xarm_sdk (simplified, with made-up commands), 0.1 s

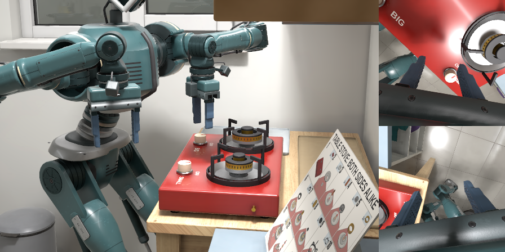R 327 -403 238, 1 0 -100, -65 -76 -1, 76. L 343 -35 197, 1 0 -100, 84 -54 0, 57. Base. Camera 1103 -1388 602, -49 83 -26, 86 51 -1
right.set_servo_cartesian([327.4, -402.8, 238.0, -179.6, -0.4, -40.6])
right.set_gripper_position(585)
left.set_servo_cartesian([342.7, -34.9, 196.8, 179.8, -0.3, 57.5])
left.set_gripper_position(443)
base.move(0.0, 0.0, 0.0)

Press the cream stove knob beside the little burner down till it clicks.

right.set_servo_cartesian([327.4, -402.8, 237.9, -179.7, -0.4, -40.6])
right.set_gripper_position(848)
left.set_servo_cartesian([345.2, 25.3, 225.8, 180.2, -0.6, 57.5])
left.set_gripper_position(752)
base.move(0.0, -0.2, 0.0)
